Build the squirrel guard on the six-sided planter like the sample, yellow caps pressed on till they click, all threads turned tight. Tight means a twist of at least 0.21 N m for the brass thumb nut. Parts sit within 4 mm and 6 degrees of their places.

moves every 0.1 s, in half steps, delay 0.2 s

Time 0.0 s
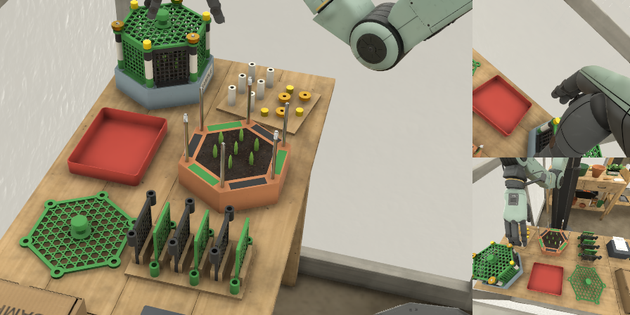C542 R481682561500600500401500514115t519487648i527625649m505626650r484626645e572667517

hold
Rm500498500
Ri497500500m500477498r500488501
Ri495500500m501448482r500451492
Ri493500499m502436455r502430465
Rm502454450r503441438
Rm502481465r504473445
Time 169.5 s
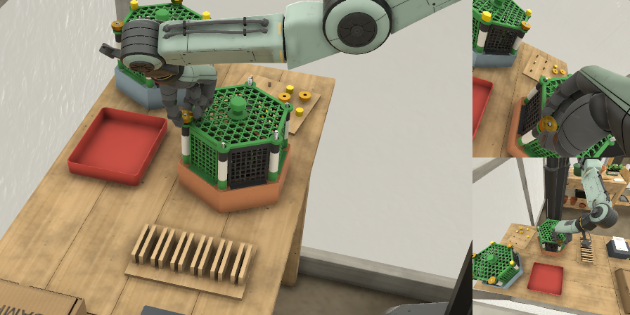C542 R482712517500600502560499580020t518536648i531575650m508576650r486552567e549632479

hold
Rt502507499i499498499m500497499
Rt500501500i500499500m500499500
R500500502500496498500t500499500i500501500m500501500
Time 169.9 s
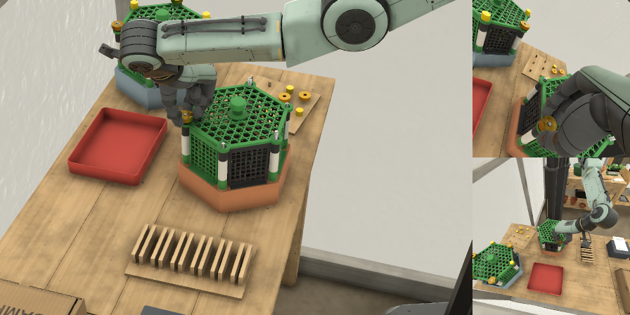C542 R482712517501600502560498580021t519536648i531575650m508576649r486552567e549631479

R500500500500488500500
R500500500500478500500t500500499i500501500m500501500
R502500500500464500500t500499500i500502500m500501500
R502500500500456500500t500496500i500504500m500504500
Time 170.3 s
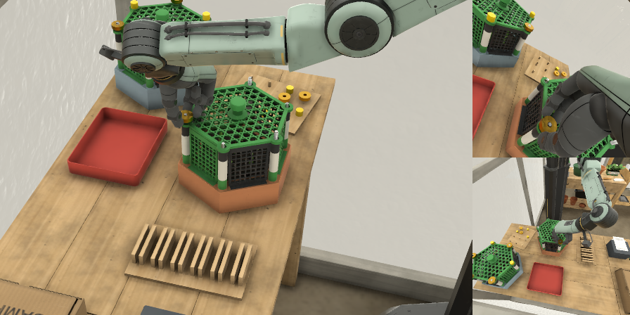C542 R482712518501600502555498584024t519534648i531577650m508577650r486552567e551634479

R502500500500450500500t500495500i500505500m500506500r500498505
R502498500500444500500t501496500i500504500r500497507
R502500500500438500500t501499500i500503500m500502500r500498509
R502502500500430502500r500499507
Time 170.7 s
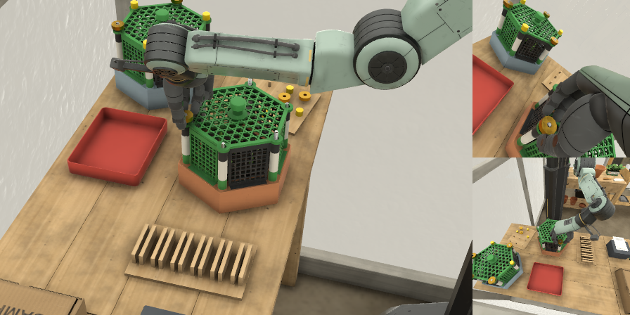C542 R482712518501600501522499597033t519529648i531581650m508582650r487550570e563647477

R502502500500426502500r500500505
R502500500500428502500r500500503
R500500500500430502500
R500500500500432502500r500500501
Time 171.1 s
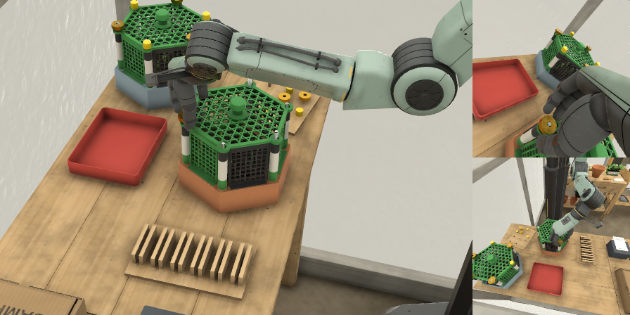C542 R482712517500600501469499595035t519529648i531583650m508583650r487548578e579659476

R500500502500434502500
R500502500500438500500
R500502500498440500500
R500502500498442500500
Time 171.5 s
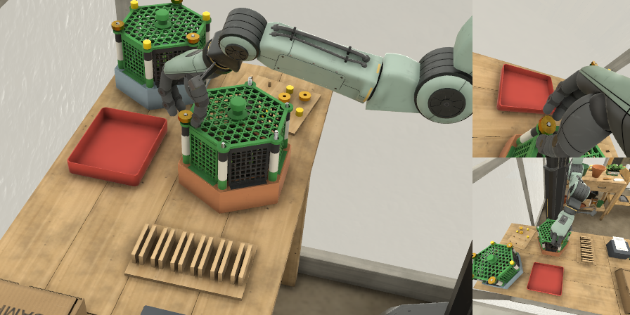C542 R483712518499600502426498567035t519529648i531583650m508583650r487549580e591665479

R500500502498444500500
R500500502498442500500
R500500502498442500500
R500500500498442500500
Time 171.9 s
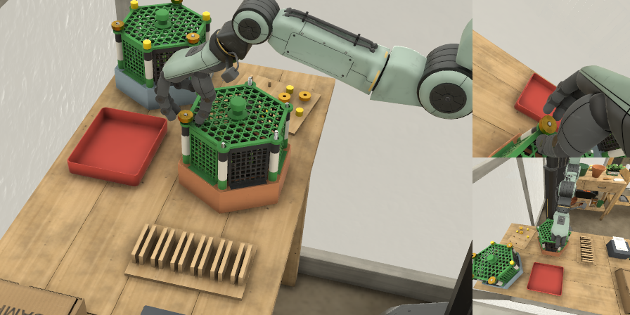C542 R483712518499600501404499528035t519529648i531583650m508583650r487549580e594666483

R500500500498440500500
R500500502500436500500
R500500502500432500500
R498500500498430498500
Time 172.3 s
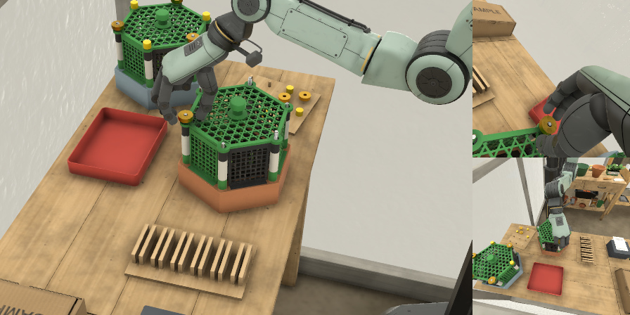C542 R483712517498600500402498482035t519529648i531583650m508583650r487549580e590663489

R498500502498428498500
R500500502500430498500
R500500500500438498500
R500500500500444498500
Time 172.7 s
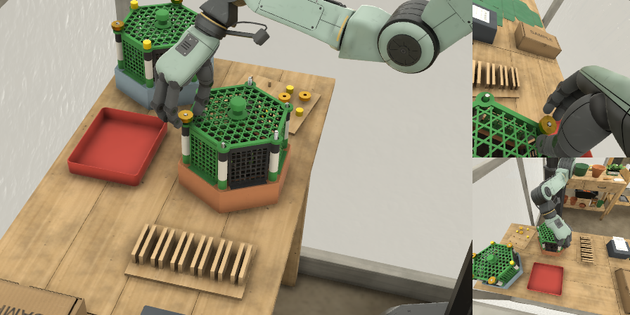C542 R482712518498600499425498434035t519529648i531583650m508583650r487549580e579655499

R500498500500450498500
R500498500498460500500
R500498500500474500500
hold
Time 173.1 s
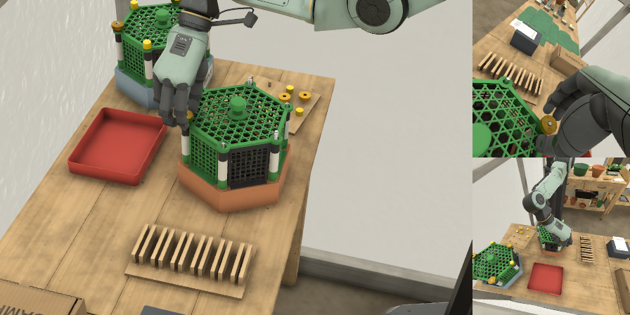C542 R482712518499600499458498409035t519529648i531583650m508583650r487549580e566641506

hold
hold
R500500500500500500500
R500500500
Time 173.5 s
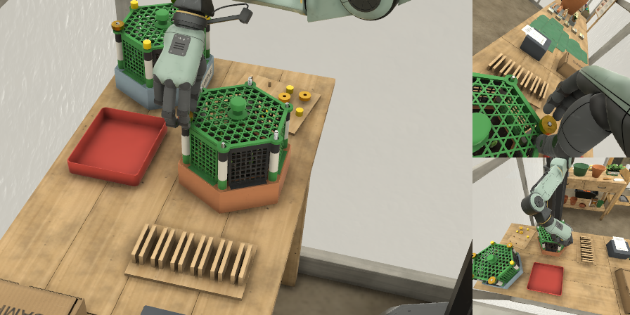C542 R483712518499600499466499406035t519529648i531583650m508583650r487549580e562635508

hold
Rt500503500i500497500m500496500
R500500498t500504500i500496500m500495500
Rt500504500i500496500m500495500
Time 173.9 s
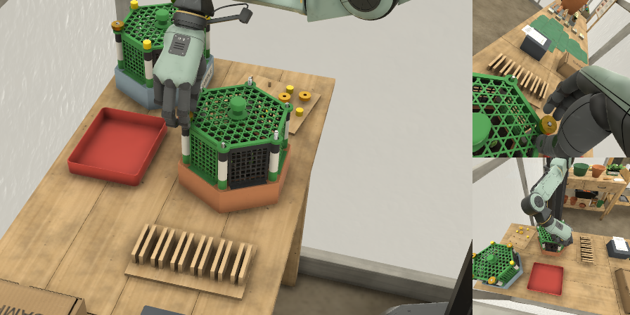C542 R482712518499600499466498406035t519529648i531583650m508583650r487549580e561635508

Rt500503500i500496500m500495500
R500500500500502500500t500503500i500496500
R500500500500504500500t500499500i500501500m500499500
R500500500500512500500t500508498i499498499m500496498r500500498
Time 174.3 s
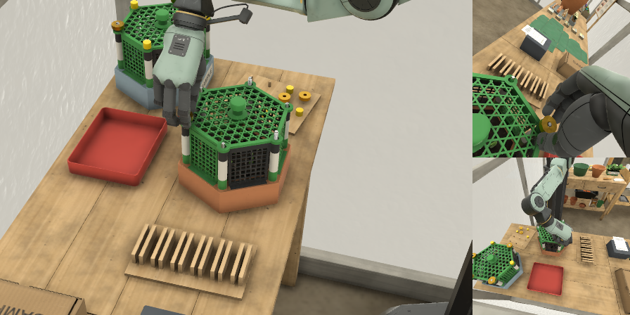C542 R482712518499600499466498406025t520533648i531578650m508577650r487549580e561635508

R502500500500522500500t501516496i499494498m500493497r500500496
R502500498500534500500t502519494i499492497m499491496
R502500498498546500500t502519494i499491498m499490496r500500496
R502498498498554500500t503521494m499489496r500500497
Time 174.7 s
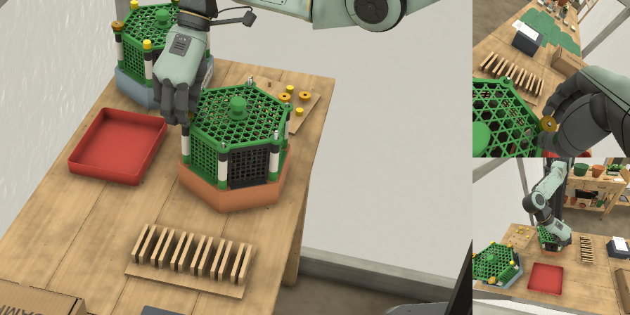C542 R482712518499600499454499411022t519535648i530576649m508576650r487549577e565640507

R502498498500560500500t503520494r500500497
R502500498502568502500t503519495m500490496r500501497
R502500498500570502500t502517495i499493498m500491496r500501497
R502500498500570500500t502516496m500492497r500501497
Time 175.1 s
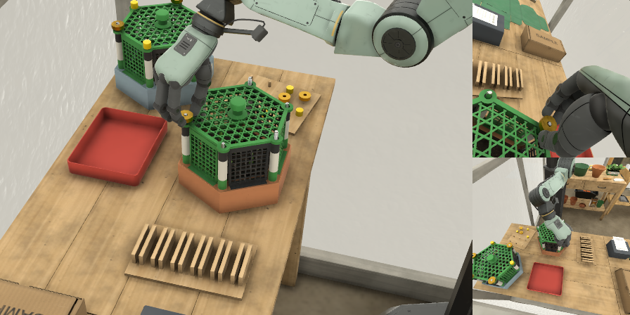C542 R483712518499600499421499439021t519536648i530576649m508575650r487549573e577653500

R500500498500566500500t502515496i499494498r500501497
R500500498502564502500t502514496
R499500496502562500500t502514496r500501498
R499500496500558500500t502513496m499492497r500501499
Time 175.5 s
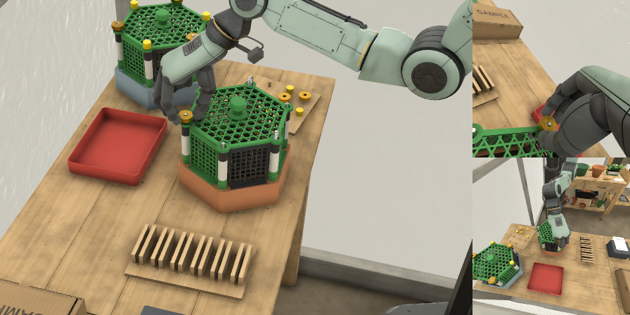C542 R483712518498600499401498487021t519536648i530576649m508576650r486550569e589662491

R500500498500558500500
R500500498502558500500
R500500498502558500500
R500498498502558500500t502515496m500492497
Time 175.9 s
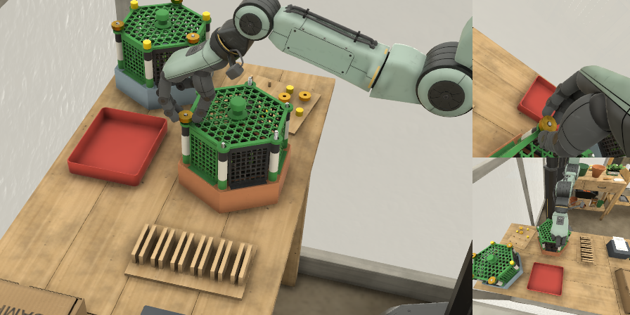C542 R483712518498600499405499532021t519536648i530576649m507576650r486551568e594665484

R500500498502558500500
R498500498502560498500
R498500498502564498500
R500500498500566498500
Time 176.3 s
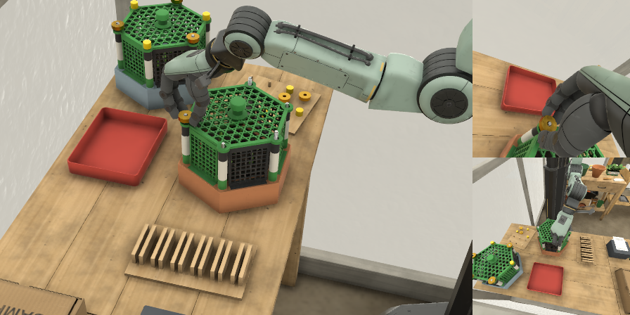C542 R483712517498600501429498570021t519536648i530576649m508576650r486551568e592665479

R498500498500568498500
R498500498502572498500
R500500498502574498500
R498500500500570498500
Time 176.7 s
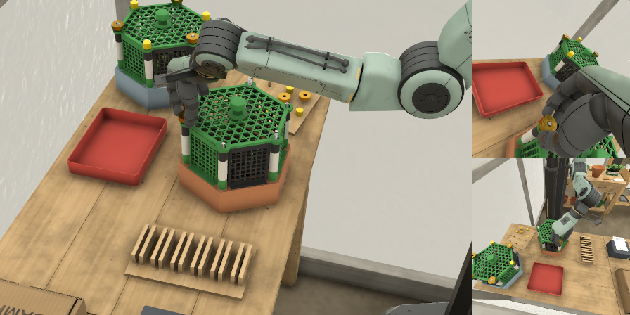C542 R482712517499600501473499596021t520536648i530576649m508576650r486551568e582661477

R498500500500566498500
R500500500500560498500
R500500500500554498500
R498500500500548498500
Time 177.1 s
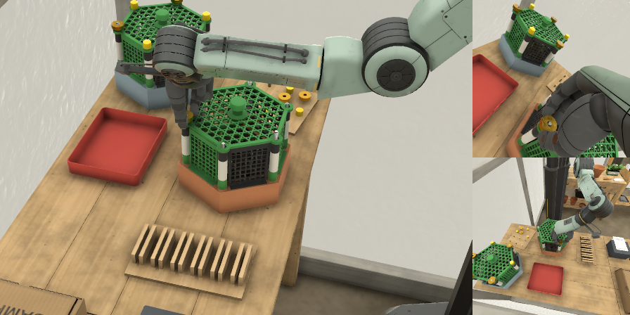C542 R482712517499600502525498597021t520536648i530576649m508576650r486551568e566650476

R500500500500538498500
R500500500498530500500
R500500500498518500500t501512497m500493498
Rt501509498i500496499m500494498
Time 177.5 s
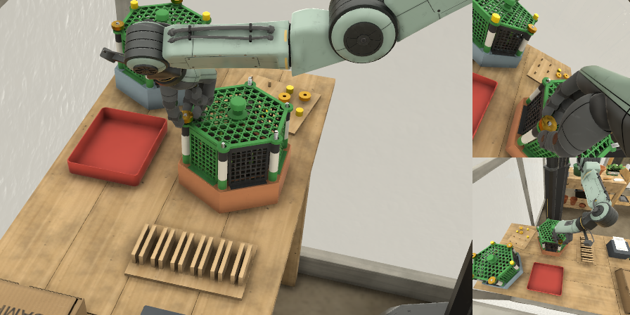C542 R482712517501600502556498583021t520536648i530576649m508575650r486551568e552636478

hold
hold
Rt501506499i500498500m500497499
R500500500500498500500t500501500i499500500m500499500
R500500500500490500500t500499500m500501500
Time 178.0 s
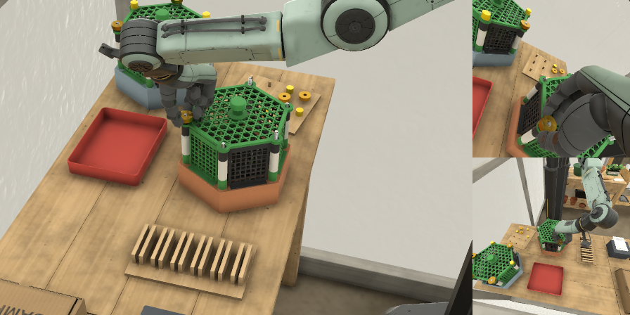C542 R482712517501600501560499580021t520535648i531576649m508575650r486551568e549631479

R500500500500480500500i500501500
R500498498500468500500t500499500i500501500m500501500
R502498498502460500500i500501500m500501500
R502498500502452500500t500496500i500504500m500505500
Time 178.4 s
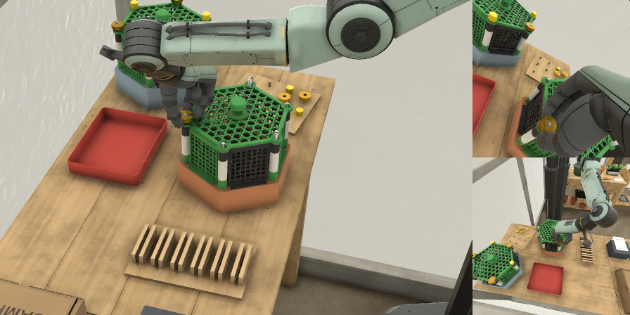C542 R482712517501600501554499584024t520533648i530577650m508577650r486551568e552636479

R500500500500444500500t500497500i500504500m500504500
R500500500500436502500
R502502500500430502500t500499500m500503500r500498505
R504500499500428502500t500499500m500502500r500497508
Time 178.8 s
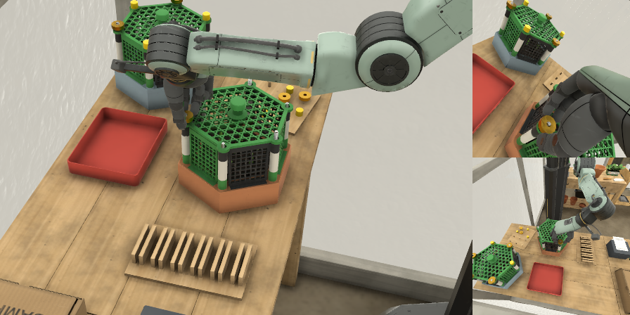C542 R482712517501600501519498598031t519531648i530581650m508581650r486551568e565649476

R502500502500428502500r500498509
R500500502500430500500r500499507
R500502500500434500500
R500502500500436502500r500500502
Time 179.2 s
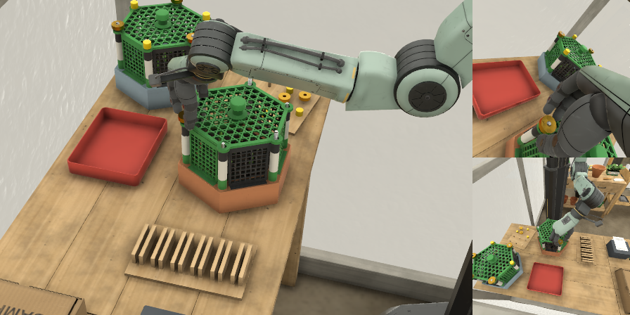C542 R483712517500600502465498594034t519530648i530582650m508583650r487548575e582661477

R500500500498438502500
R500500502498442502500r500500501
R500502502498444500500
R500502502498444500500
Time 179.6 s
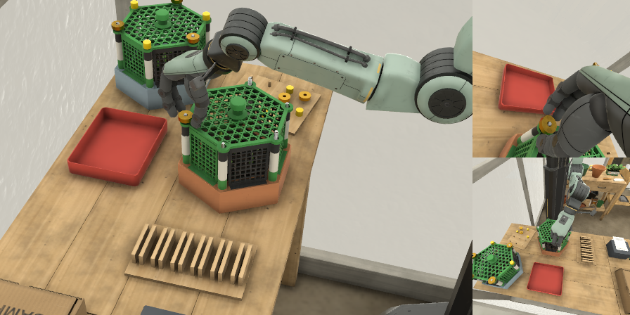C542 R483712517499600501424498565034t519530648i530582650m508583650r487548579e592665479

R498500502500444502500
R500500500500444500500
R500498500498444500500
R500500502498442500500
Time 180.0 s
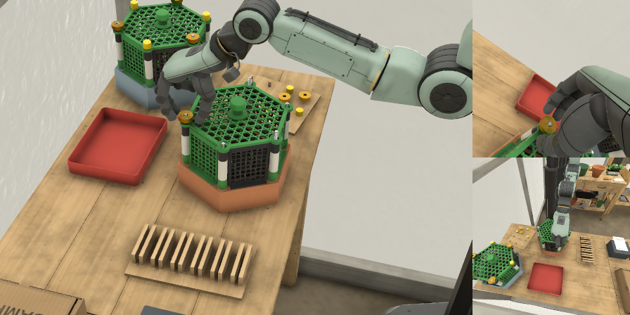C542 R483712517498600501402498522034t519530648i530583650m508583650r487548580e593665484

R500502502498440500500
R500500502500436498500
R500500502500434498500
R498500500498432500500
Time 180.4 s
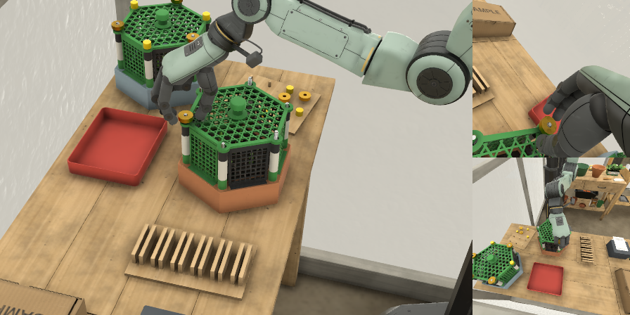C542 R483712517498600500402498482034t519530648i530583650m508583650r487548580e590663490

R500500500498430500500
R500500502500432498500
R500500502500440498500
R500498500500448498500
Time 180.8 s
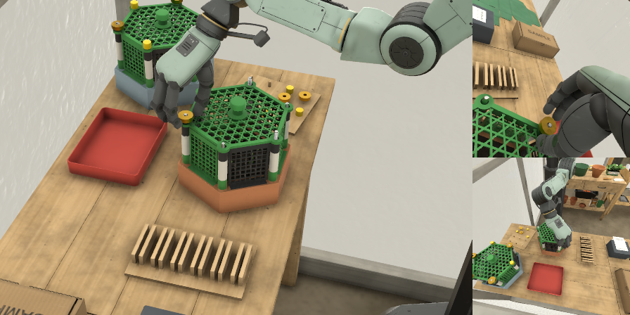C542 R483712517498600499424498435034t519530648i530583650m508583650r487548580e578654499

R500498500500454498500
R500498500500462500500
R500498500500474500500
hold
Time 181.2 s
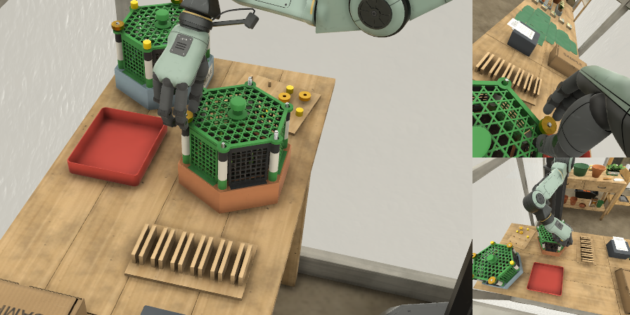C542 R482712518499600498457498410034t519530648i530583650m508583650r487548580e565640507

hold
R502500498
hold
hold
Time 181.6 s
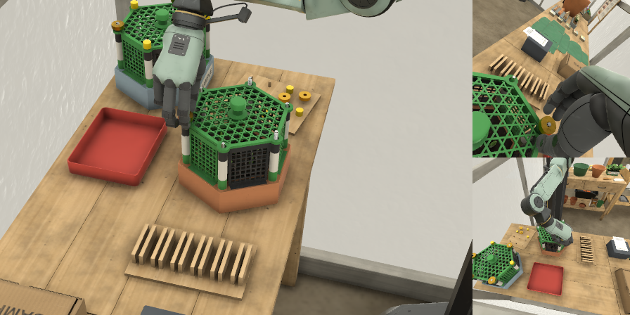C542 R482712518499600498468498405034t519530648i530583650m508583650r487548580e561634509

R500502502t500503500i500497500m500496500
Rt500504500i500496500m500495500
Rt500504500i500496500m500494500
R500500500t500504500i500496500m500495500
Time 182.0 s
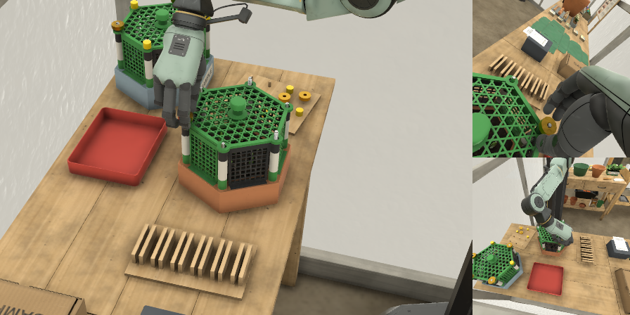C542 R483712518499600498467498405033t519530648i530582650m508582650r487548580e561634509

R500500500500502500500t500503500i501496500
R500500500500506500500t500504500m500499499
R500500500500518500500t500507498i500497499m500496498r500500499
R500500500500530500500t501515496i498494498m500492497r500500496
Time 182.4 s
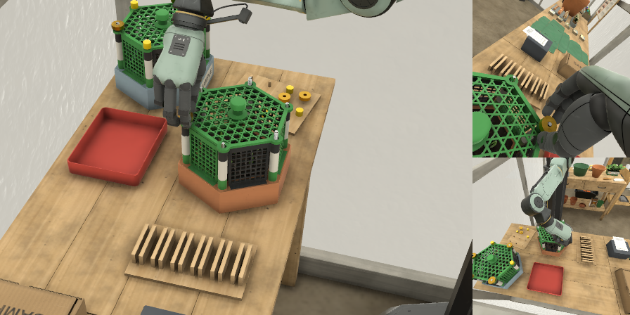C542 R482712518499600498467498406024t520534649i531577650m508576650r487548580e561634509

R502500500500540500500t502517495i498492498m500491497
R502500498500548500500t502515496m500492497r500500496
R502500498500556500500i499492498r500500497
R502500498500564500500t502513497i499493498m499493498r500500497
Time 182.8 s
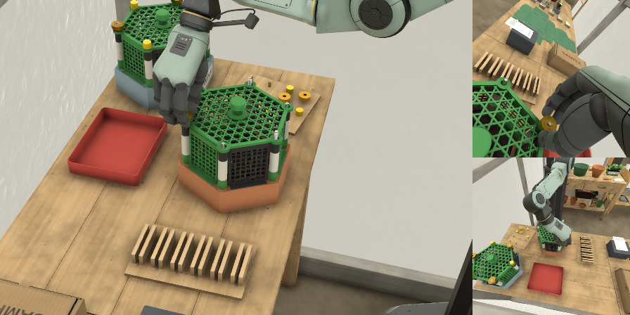C542 R482712518499600498448498415020t519536648i531577650m508575650r487548577e568644505

R502500498500570500500t502511497i499494498m499494498r500501497
R502500498500570502500r500501497
R502500500502568502500t502510497i499495498m500495498r500501497
R500500498502566500500t502509498r500501497
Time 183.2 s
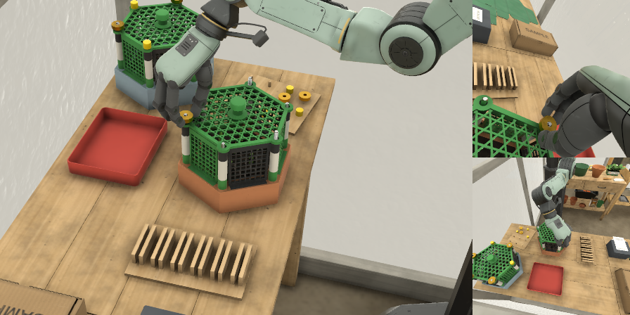C542 R483712518499600498414498449020t519536648i531576650m508575650r487549573e582657497

R500500498500564500500r500501497
R500500498500560500500t502510497r500501498
R500500498502558500500t502511497r500502499
R500500498502558500500
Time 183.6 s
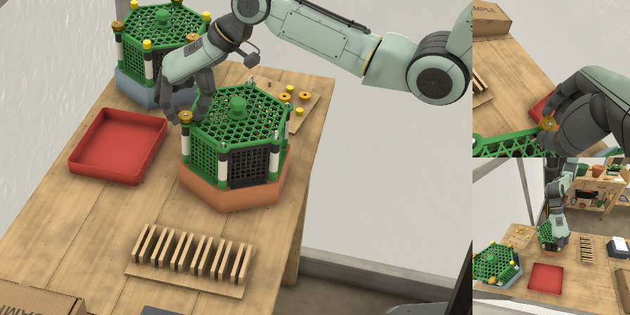C542 R483712518498600499400498498021t519536648i531576650m508575650r487550569e591664488

R500498498502558500500t502512497i499493498m500494498
R500498498502558500500
R500500498502558500500
R500500498502560500500t502512497
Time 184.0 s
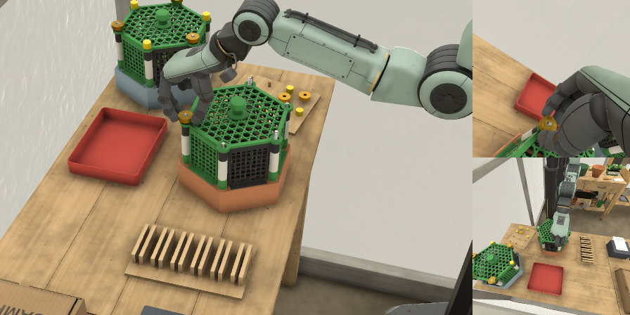C542 R483712518498600500409498542021t520536648i531576650m508575650r486552568e594666482

R500498498502562498500
R500500498500564498500
R498500498500566498500
R500500498502570498500
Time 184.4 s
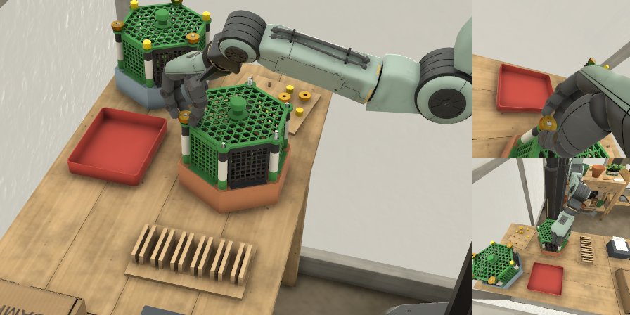C542 R483712517498600501438498578020t520536648i531577650m508575650r486552568e590664478

R500500498502574498500
R498500500500572498500
R498500500500568498500
R500498500500564498500
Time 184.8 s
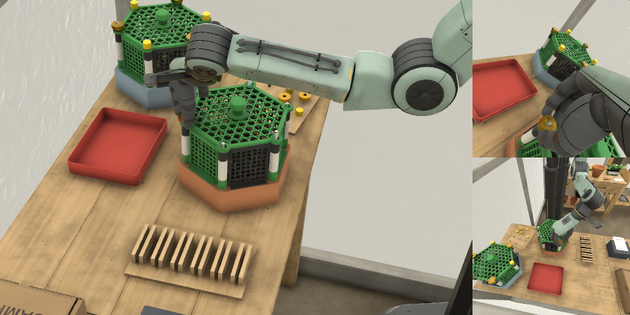C542 R483712517499600502487498599020t520536648i531576650m508575650r486552568e577658476

R500498500500556498500
R498500500500550498500
R498500500498544498500
R500498500498536498500
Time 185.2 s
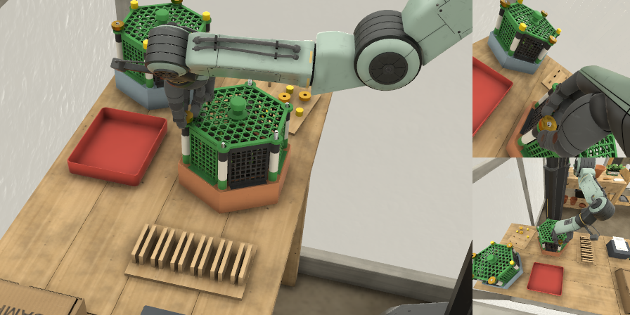C542 R482712517500600502534498594020t520536648i531576649m508574650r486552568e561646477

R500498500500526498500
hold
R500498500500502500500t501511497m500496498
hold
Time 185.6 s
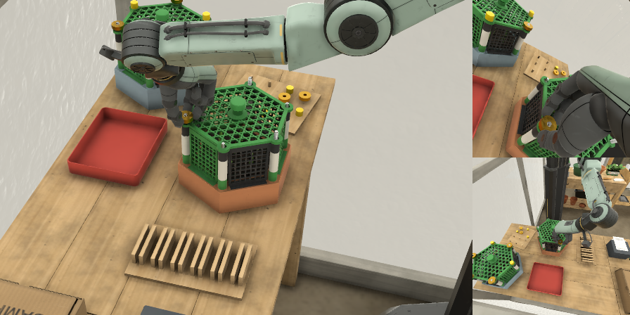C542 R482712517501600502559498581020t520536648i531576649m508574650r486552568e549632479

hold
Rt501507498i499496499m500497499
R500500500500498500500t500501500i500499500m500499500
R500498500500490500500t500499500i500501500m500501500
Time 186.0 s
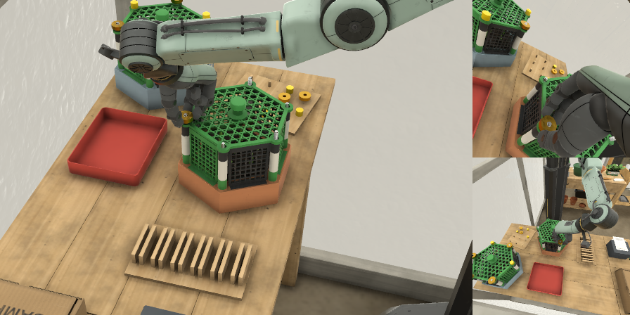C542 R482712517501600502560498580020t520536648i531576649m508575649r486552568e549631479

R502498500500480500500
R500498500500470500500i500501500m500501500
R500500498500460500500t500499500i500501500m500501500
R502498500500452500500t500496500i500504500m500505500
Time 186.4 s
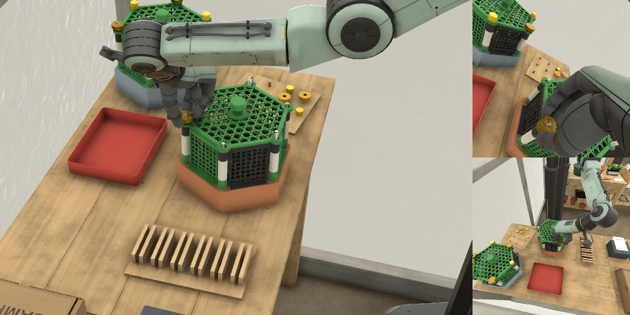C542 R482712517501600502553498584024t520534649i531577650m508576650r486552568e552636478

R502500500500446502500t500495500i500505500m500508500r500498505
R500500500500440502500r500497508
R502502500500432500500m500503500r500497508
R502502500500428500500r500499506
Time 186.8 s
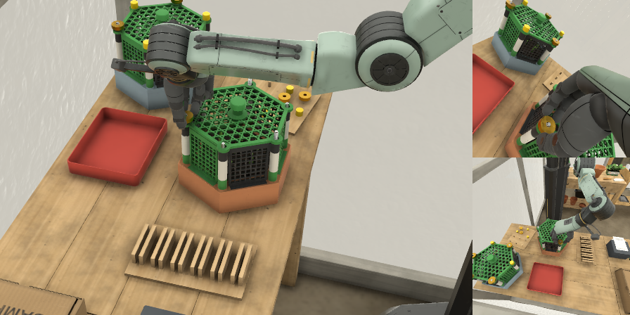C542 R482712517500600501520499598031t520531648i531581650m508581650r487551569e565650476

R502500500500426502500r500500504
R500500500500428502500
R502502502500430502500
R500502500500434502500
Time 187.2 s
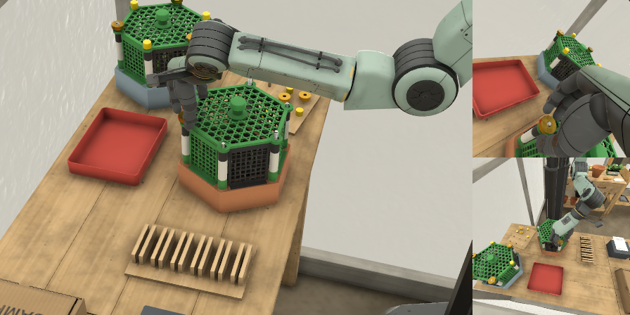C542 R482712517500600501466499594035t520529648i531583650m508584650r487549578e582661477

R500500500498438502500
R500500500498440500500
R500502502500440500500
R500502502500442500500
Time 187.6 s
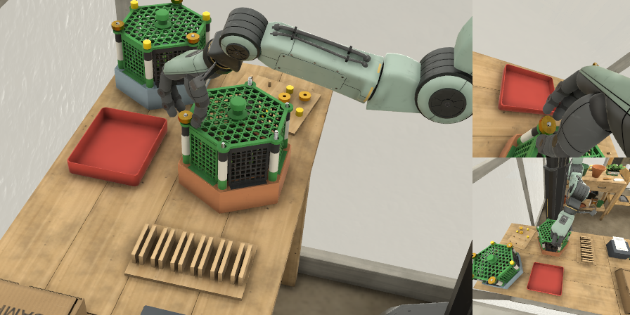C542 R483712517499600501424498565035t520529648i531583650m508584650r487549579e592665479

R500500502498444500500
R500500502498442500500
R500500502498442500500
R500502500498440500500
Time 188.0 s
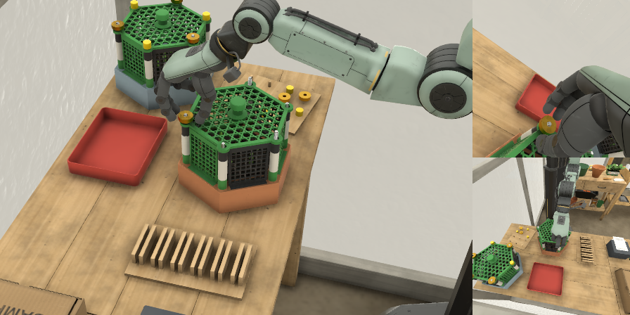C542 R483712517499600501403498526035t520529648i531583650m508584650r487549579e594665483

R498500500498436500500
R500500500498434498500
R500500502500432498500
R500502502500430500500
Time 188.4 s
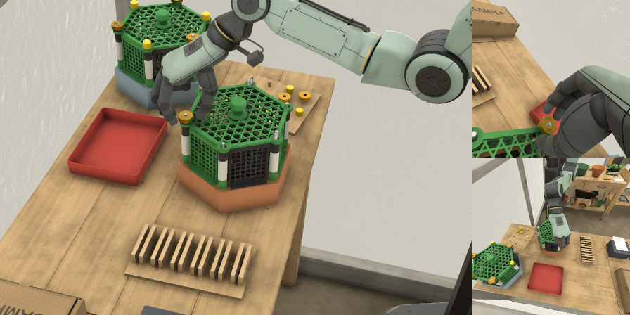C542 R483712517498600500402498479035t520529648i531583650m508584650r487549579e589662490

R498500500498430498500
R500498500498434498500
R500498500500442498500
R500500500500448498500
